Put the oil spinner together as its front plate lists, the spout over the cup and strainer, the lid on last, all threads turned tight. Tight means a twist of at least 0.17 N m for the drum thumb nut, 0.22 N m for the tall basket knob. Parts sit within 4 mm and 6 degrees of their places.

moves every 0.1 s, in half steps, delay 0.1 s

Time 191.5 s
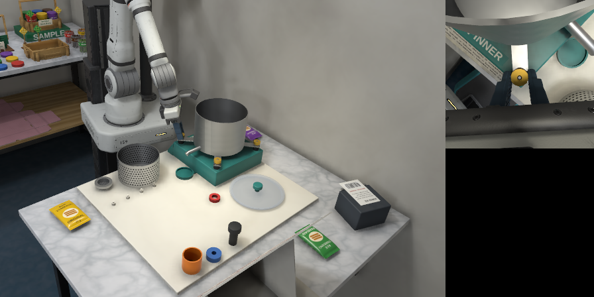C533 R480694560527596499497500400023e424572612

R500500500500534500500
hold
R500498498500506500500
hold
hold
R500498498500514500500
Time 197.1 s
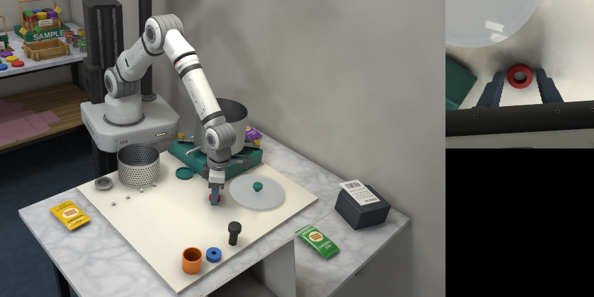C533 R511714503500600500498500400043e464603562

hold
hold
R500498500498500500494
hold
R500500500500500500500
hold
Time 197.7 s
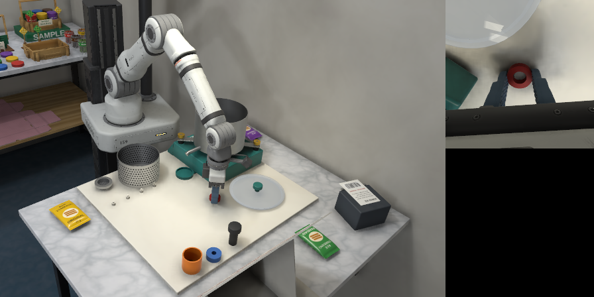C533 R512714503500600500498500400034e464602563

hold
hold
R500470500
R500438500
R500408502
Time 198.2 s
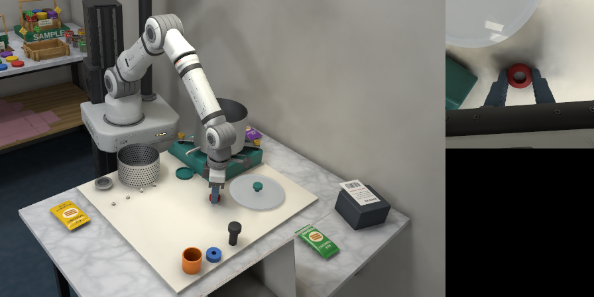C533 R512712503500600500498500400034e463602563

R500394502
R499386506
R500386514
R502392532
R502400549
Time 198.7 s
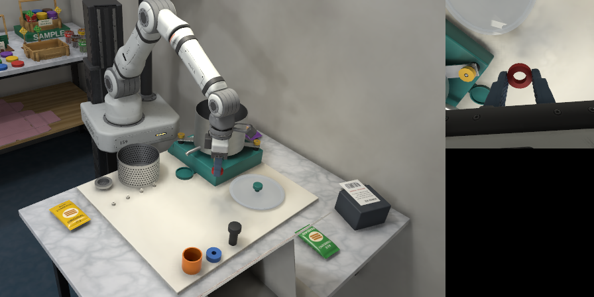C533 R512685504500600500498500400034e457592572

R502412569
R502422583
R503434593
R503446599
R504466605
